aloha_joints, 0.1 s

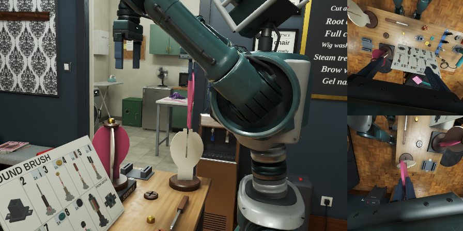R joints 146 71 -106 124 -54 111 -54, 285 -297 1276, 0 -2 -100, 94 34 -1, 6. L joints 132 17 -100 83 -51 98 -115, 415 40 1320, 0 0 -100, 0 100 0, 110. Torso joints 498. Base. Camera 59 831 1333, 25 -95 -18, -96 -26 5
[2.302, 0.299, -1.744, 1.449, -0.886, 1.713, -2.001, 1.00, 2.545, 1.246, -1.847, 2.162, -0.945, 1.945, -0.934, 0.05, 0.498, 0.000, 0.000, 0.000]

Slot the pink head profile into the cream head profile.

[2.303, 0.298, -1.744, 1.449, -0.886, 1.713, -2.001, 1.00, 2.495, 1.289, -1.862, 2.227, -1.000, 1.900, -0.929, 0.00, 0.498, 0.000, 0.000, 0.000]
